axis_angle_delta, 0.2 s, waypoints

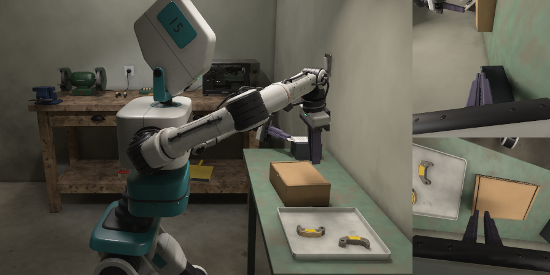R 538 -72 1017, 12 16 -98, -14 98 14, 14. L 534 416 941, 60 -79 -10, -17 -1 -99, 0. Base. Camera 254 -1210 1418, -4 96 -28, 100 4 -1

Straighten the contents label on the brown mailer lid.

right position: 0.0 0.1 0.0; rotation: -0.65 0.76 -0.02 0.1
left position: 0.0 0.0 -0.7; rotation: 0.06 1.00 0.01 1.1; gripper: 0.0
base: 0.0 0.0 0.0
